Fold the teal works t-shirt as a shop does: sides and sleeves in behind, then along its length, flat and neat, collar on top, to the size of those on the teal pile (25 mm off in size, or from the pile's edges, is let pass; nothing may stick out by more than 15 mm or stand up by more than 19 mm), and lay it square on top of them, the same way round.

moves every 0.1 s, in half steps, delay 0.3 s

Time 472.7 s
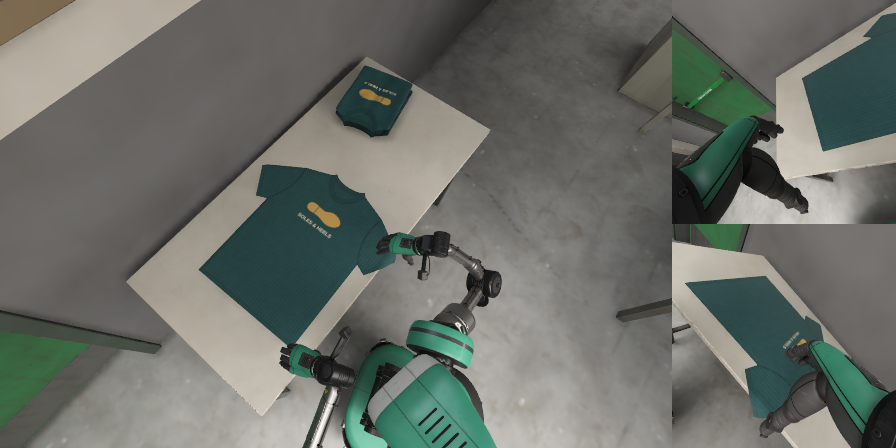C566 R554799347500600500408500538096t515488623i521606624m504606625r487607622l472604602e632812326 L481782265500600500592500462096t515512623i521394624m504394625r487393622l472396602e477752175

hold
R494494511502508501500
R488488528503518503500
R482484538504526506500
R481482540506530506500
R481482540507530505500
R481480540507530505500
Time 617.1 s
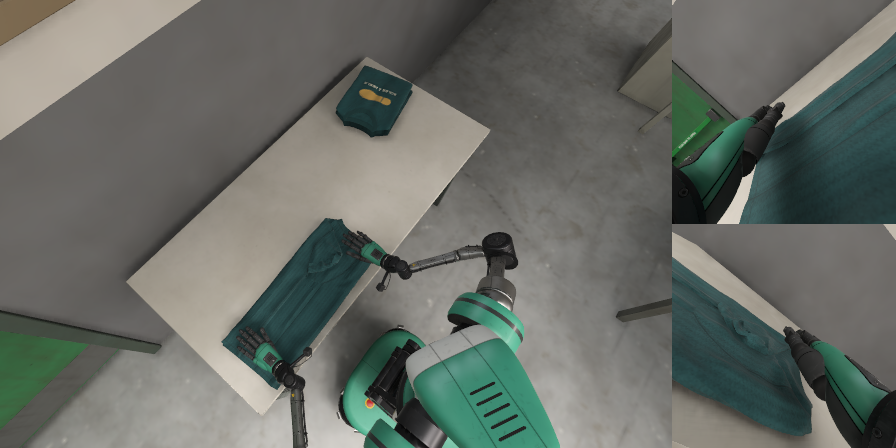C566 R530854364466590527430456557030t555604574i527643597m504654602r483645597l460623585e645786341 L437857276464589527569545444029t556396574i527357597m505346602r482353596l460377585e492798166

B474500500
hold
hold
hold
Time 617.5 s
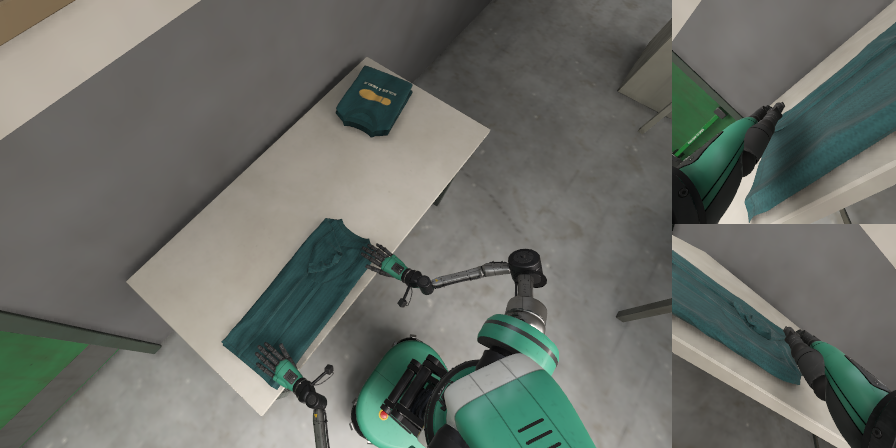C566 R548853350465589528431455556030t555604574i527643597m504654602r483645597l460623585e659786330 L455855262463588528568547444029t556396574i527357597m505346602r482353596l460377585e506798155

hold
hold
hold
hold
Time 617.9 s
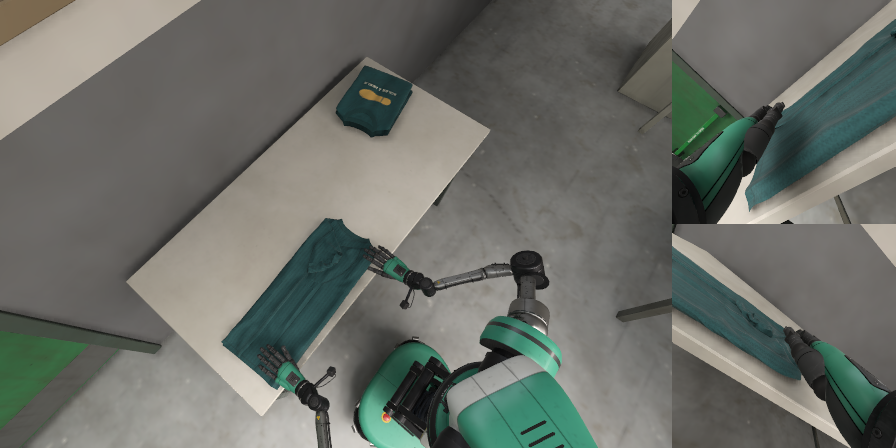C566 R547854351466590528430456557030t555604574i527643597m504654602r483645597l460623585e659786330 L454856263463589527569546444029t556396574i527357597m505346602r482353596l460377585e505798155

hold
hold
hold
R491504488501500503500 L505506493502500501500
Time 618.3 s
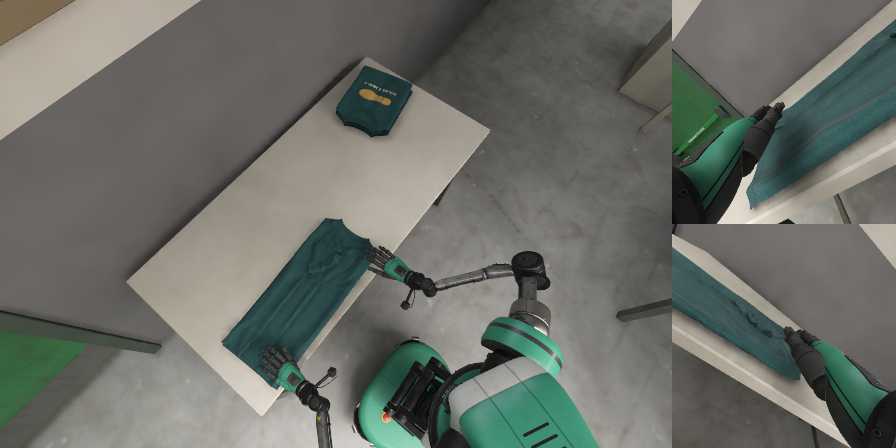C566 R548853350466590528430456557030t555604574i527643597m504654602r483645597l460623585e659786330 L455856262463589528569546444029t556396574i527357597m505346602r482353596l460377585e506798155

R483512477503500503500 L509512486504502499500
R475516468503500503500 L511514483
R471514462 L511508481
R467512456 L514506478
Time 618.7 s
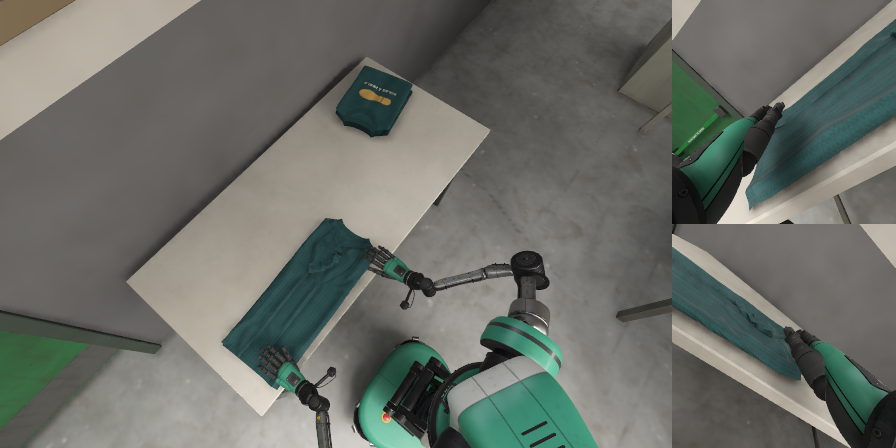C566 R546854349465589528431455556030t555604574i527643597m504654602r483645597l460623585e658789330 L455857262463589528569546444029t556396574i527357597m505346602r482353596l460377585e506798154

R464512451 L516506474
R463510449 L516506472
R463510444 L517504470
R460512441e459538483 L518504468
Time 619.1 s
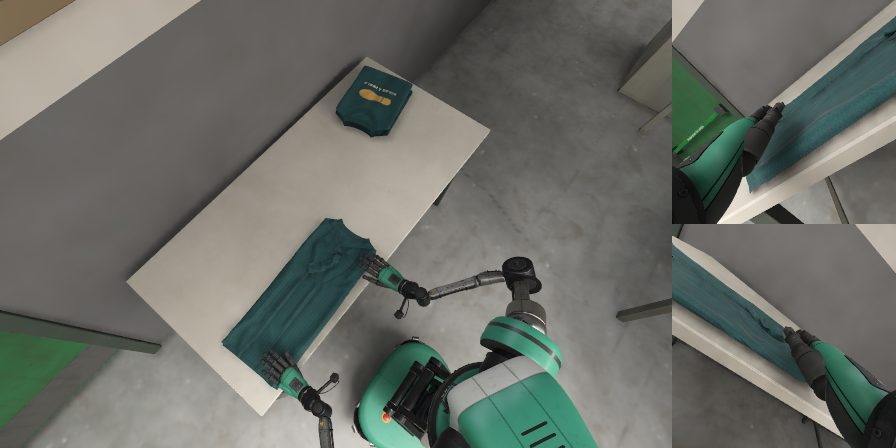C566 R540857341464588529431453556030t555604574i527643597m504654602r482645597l460623585e652797327 L458859257464588530568547444029t556396574i527357597m505346602r482353596l460377585e508797150

R456512439 L520506467
R453508436 L519508464500498500500
R454510432500498500500 L522510463
R457510438 L519512466
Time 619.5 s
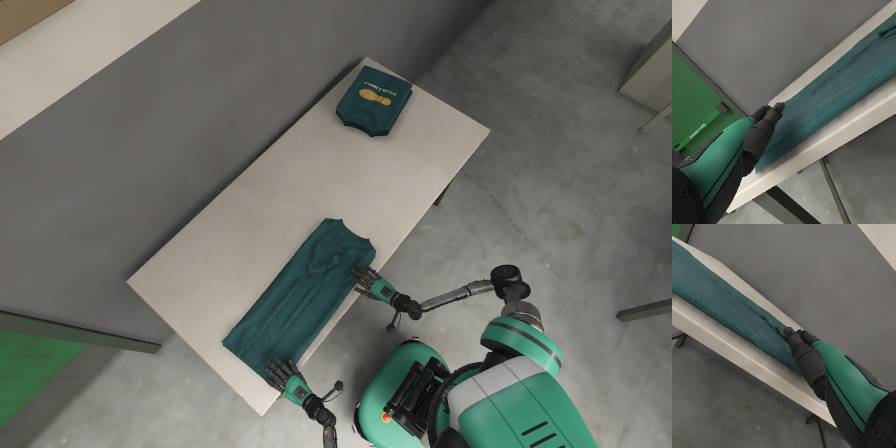C566 R530860327464588530431453556030t555604574i527643597m504654602r483645597l460623585e644806323 L462860250464588530568547444029t556396574i527357597m505346602r482353596l460377585e510794145

R464512451 L516514474
R479516471 L508518484
R492526487e484510490 L505526493
R498538495e490508492 L503538499
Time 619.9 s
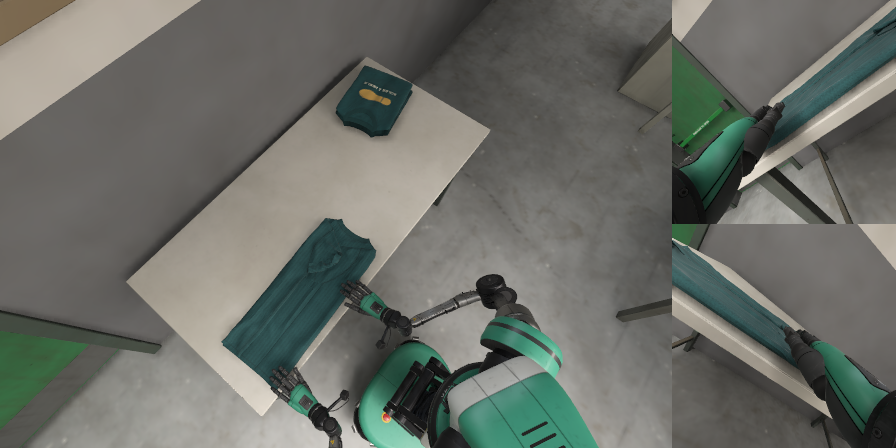C566 R522862315464588529431453555030t555604574i527643597m504654602r483645597l460623585e635814316 L466862244463588529569547445029t556396574i527357597m505346602r482353596l460377585e512792140

R498542499e493508489 L502544501
R500530500e496506492 L500530500
hold
L501502498
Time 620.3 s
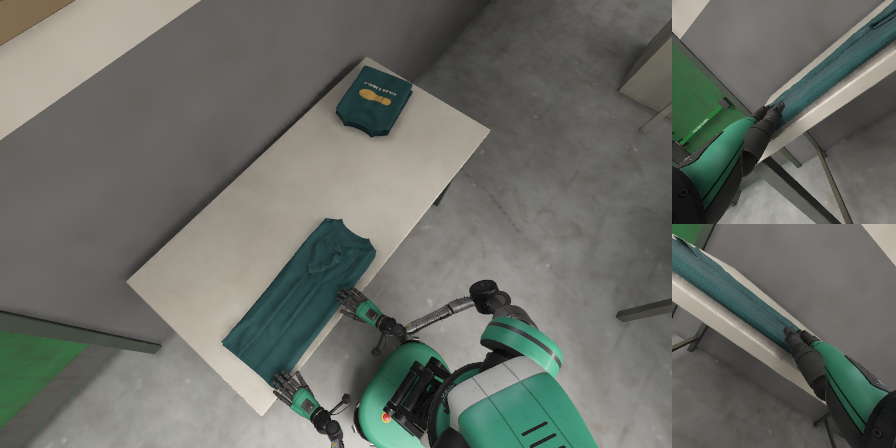C566 R520868312464588529431453555030t555604574i527643597m504654602r483645597l460623585e633816313 L467869242463588529569547445029t556396574i527357597m505346602r482353596l460377585e514796142

hold
R502500501
R500502500 L500502500
R500508500 L500506500
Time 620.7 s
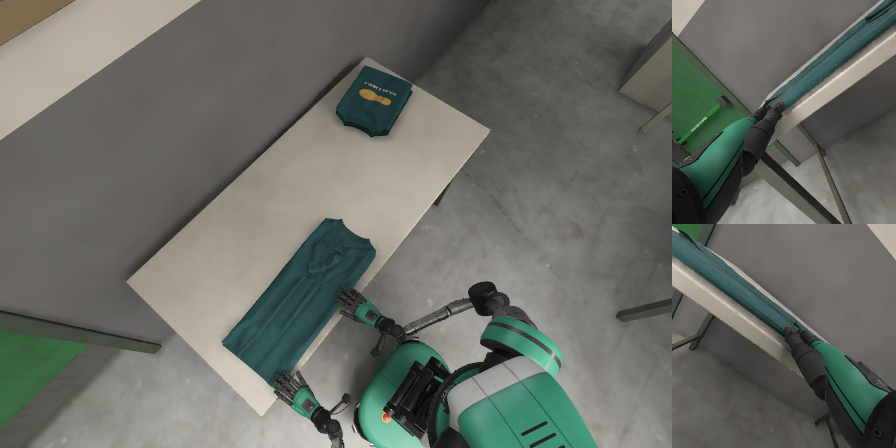C566 R520871312464588529431453555030t555604574i527643597m504654602r483645597l460623585e632816313 L467871242463588529569547445029t556396574i527357597m505346602r482353596l460377585e514797142

R500512500 L502512501
R500514500 L500514500
R500514500 L500514500
R500514500 L500514500
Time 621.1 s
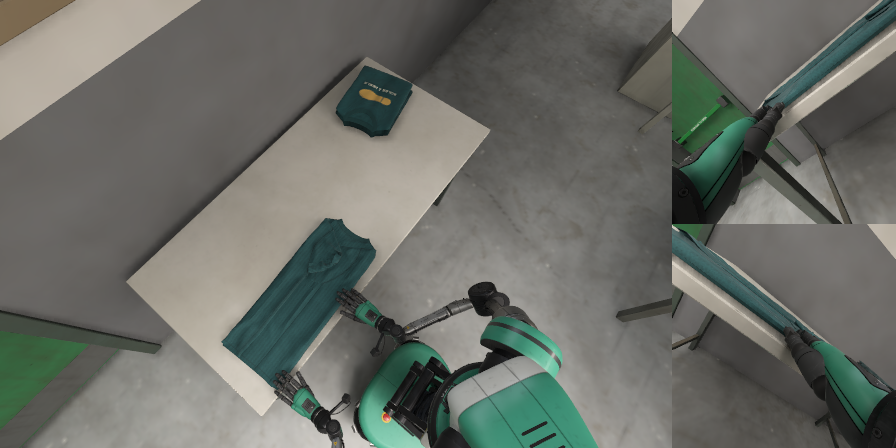C566 R520873312464588529431453555030t555604574i527643597m504654602r483645597l460623585e632817313 L467873242463588529569547445029t556396574i527357597m505346602r482353596l460377585e514797142

R500514500 L500514500m499502502
R500514500m500499502 L500512500i500502503m499503503r500501501
R500514500m500498503r500498502l500500501 L500512500m500504504r500502502
Ri500498503m500497504r500497504 L500512500i500504504m500505506
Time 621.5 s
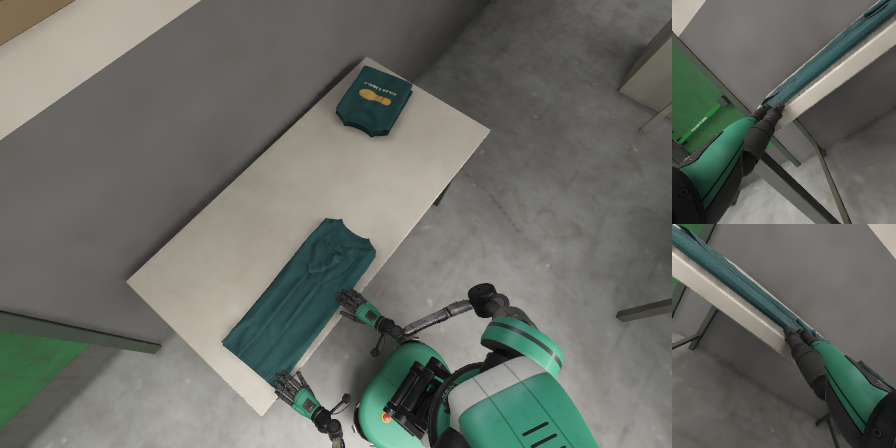C566 R520875312463588530431452555031t555604574i527645595m504655600r482646596l460623585e632817312 L466874242462587530568548445032t556396574i527355594m505344599r482352594l460377585e515799143

R500512500t499500500i500497504m500498502 L501512498i500504505m500506506r500505505
Ri500496505r500496505 L501514498i500505505m500506507r500506505
R502514501m500496504r500495505 L503516499i500505506m500507507r500506506
Rt501500501i500495505m500494506r500495506 L503516499m500507508
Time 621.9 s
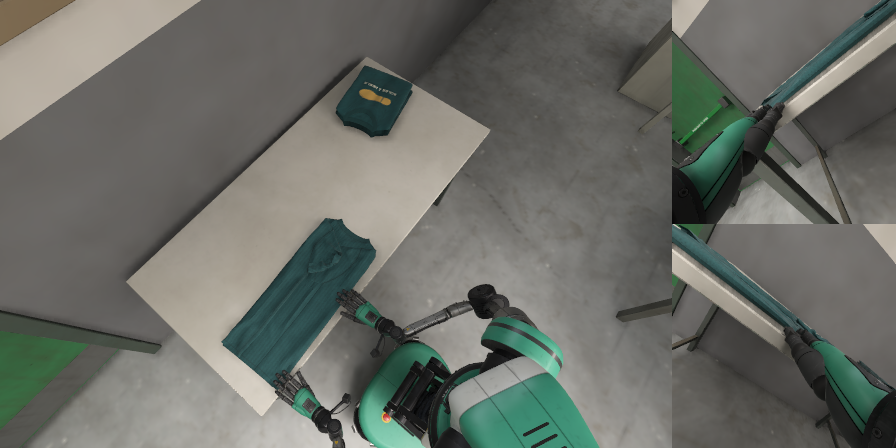C566 R520875312462587530432451555032t555604574i527646594m504656599r482647595l460623585e632818311 L466875242461587531568549445031t556396574i527354594m504344598r482353594l460377585e516800143

R502516501t502500501r500494506 Li500506506m500507509r500506507
Rt500500501i500495506m500494506r500494507 Li500506507m500508509
Rt501499501i500494506m500494507 Li500506507m500508509r501506507
Rt502499500i500494507r500494507 Li500506507m500508509r501506507
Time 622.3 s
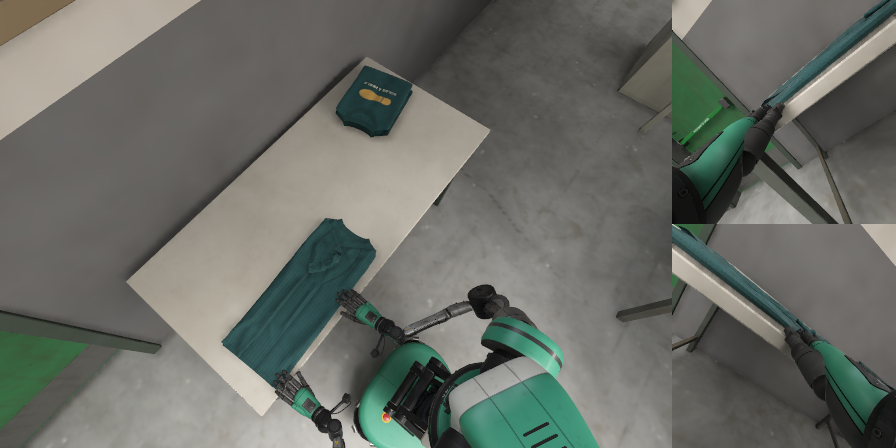C566 R520875312461587531432451554031t555604574i527645595m504655599r482647595l460623585e632818311 L466875242460586531567550446031t556396574i527355595m504345599r482354595l460377585e516800144

Rm501494507r500493507 L503518497m500508509r501506507
R502514501t501500500m501493507r500493507 L503516497i500506507m500509509r501506507
R504496501i500494507m501493507r500493507 L503500499495500490500m500509509r501506507
R506476502493500491500t499500500m500493507r500493508 L504480501494500487500i500506507m500509509r501506507
R506460506493500491500i500495505m500495506r500495506 L505466504493500489500i500505505
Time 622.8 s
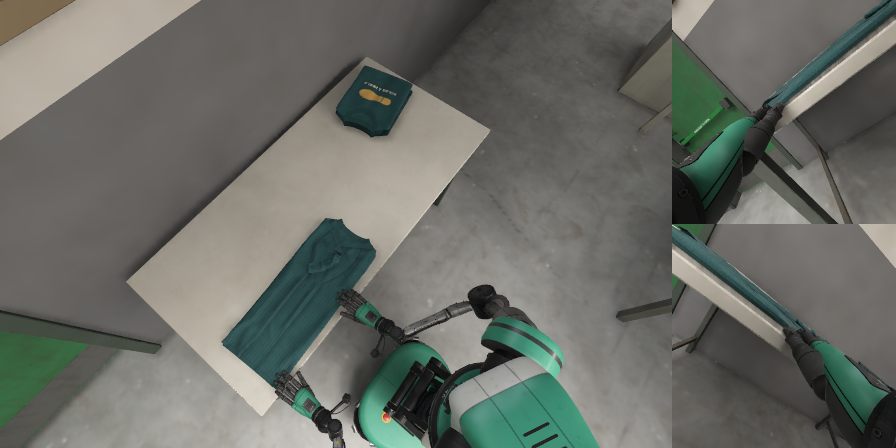C566 R520875312461587531432450554031t557604574i527645595m504654600r482646596l460623585e632818311 L466875242460586531567551446030t556396574i527356596m504345600r482354596l460377585e516800144

R507452511494500494500t499500500 L509458510493502491500
R512454519i500503497m500502498r500503497 L515458518i500498498m500501501r500498498
R520462528i500505495m500505495r500505495 L522464527i500495495m500495495r499496495
R530474541m500505495r500505495e530468530 L531474539i500495495m500493493r499495495
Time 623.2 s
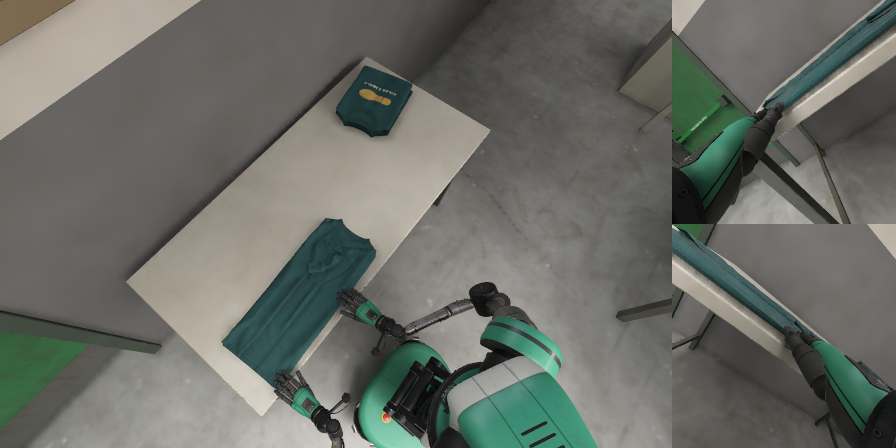C566 R521869313465589528430455555025t556604574i527638602m505648607r482639603l460623585e634815314 L467870243465589529570546445023t556396574i526362603m504353609r483360603l460377585e513795142

R540486555r500503497e537462533 L540484553
R544500561i500501499m500501499 L545498559500498500500m500497497
R545514559r500501499 L547512557i500499498r500500499
R533526544500502500500r500499500 L536524543r500499498e511538536
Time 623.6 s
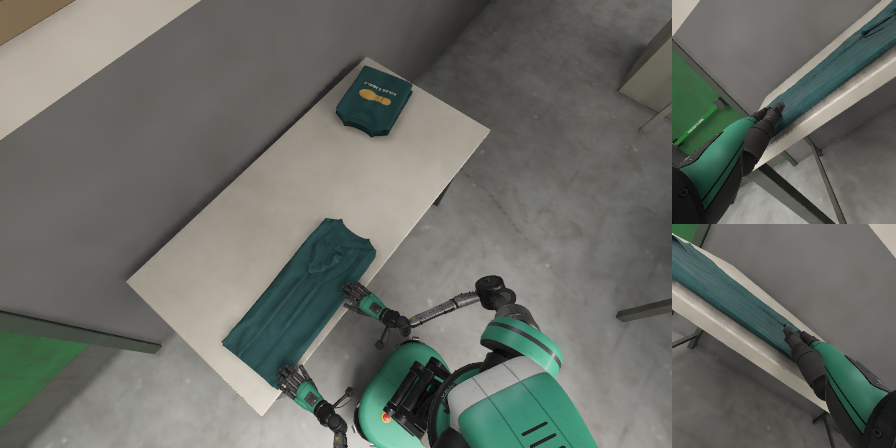C566 R526862320465590528430456556029t556604574i527643598m505653603r482645598l460623585e641809320 L472863250466590528570544443028t556396574i527357598m504349604r482355598l460377585e512797145

R518532526r500499500 L520532522i500500499r500499499
R508542507 L507540509r501500500
R504546501r500501499 L504548499i500501501r500501501
R501534498 L503534499
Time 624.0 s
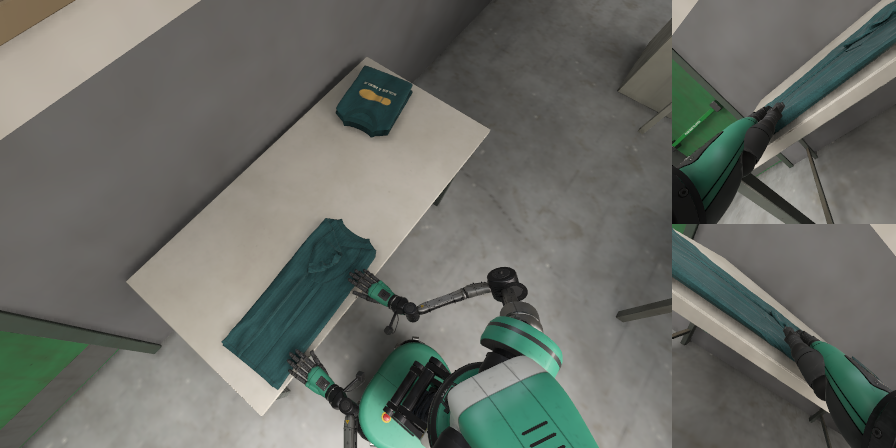C566 R534866331465590528430456557030t556604574i527644597m505653602r482645598l460623585e646805322 L481866260466590527570544444029t556396574i527356596m504347602r482355597l460377585e515806152

hold
hold
Lr500501502
Lm501502503r500502502
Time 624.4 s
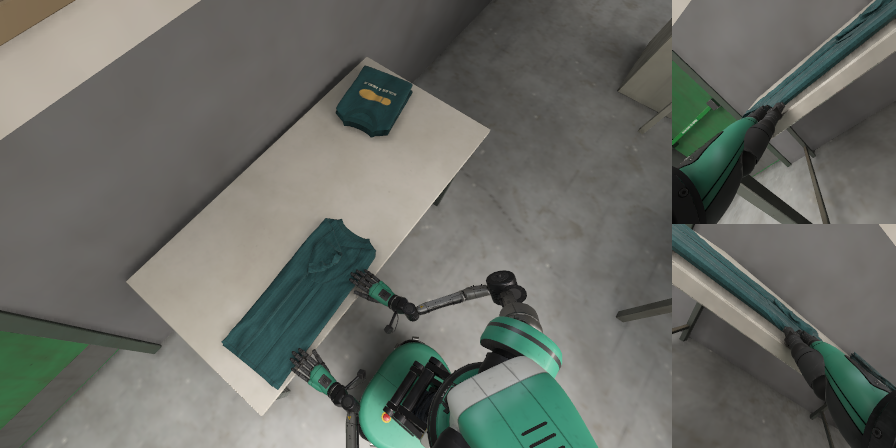C566 R534873331465590528431456556030t556604574i527644597m505654602r482645597l460623585e646808320 L481873261466590528570544444030t556396574i526356596m504345600r482354596l460377585e517809154

Ri500499500 Li500501502
Lm501503503
R500504500 L501506498r500502502
R500508500i500499501 L501510498i501502503m501503503
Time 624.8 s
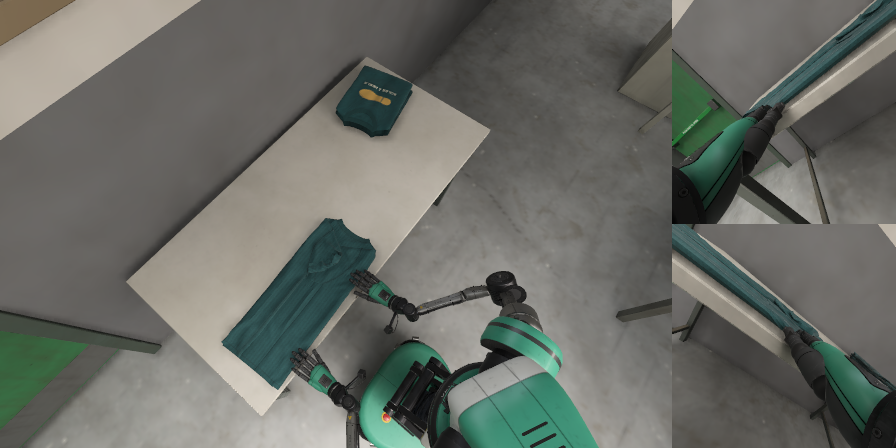C566 R534873331465590528431455557030t556604574i527644596m504654602r482645597l460623585e646808320 L481873261465590528570545444030t556396574i526356596m504345600r482354597l460377585e517809154

R500510500 L501512498
R500510500m500498502r500499501 L501512498m501504504r501502503
R500510500 L501512498i500503503m501505505
R500510500i500498503r500498503 L501512498r500503504
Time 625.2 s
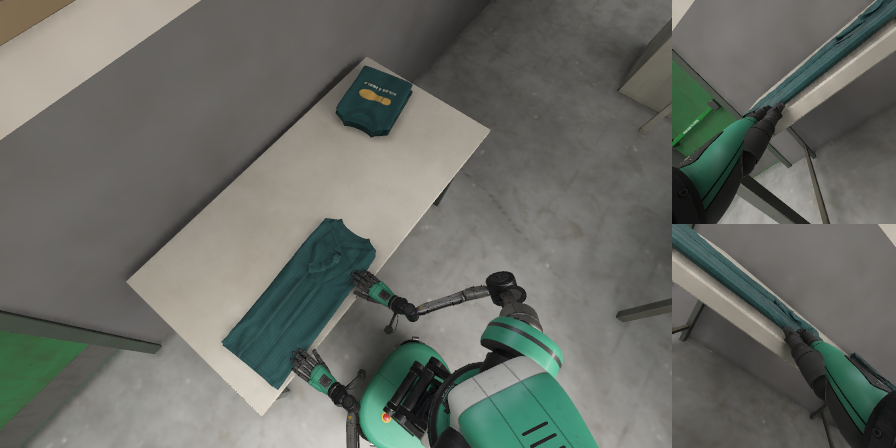C566 R534874331465589528431455556031t556604574i527644595m505655600r482646596l460623585e645808320 L481873261465589528570545445031t556396574i527355596m504345600r482354596l460377585e517809154

R501512498i500497504m499497504 L503514499m500505506r500504504
R501512498m499496504r500497504 Li500504503m500506507
R500512500i500496505m500495505r500497503 L501514496i500504504r500504505
R500514500m500495505r501496504 L501516496m500507508r500505505
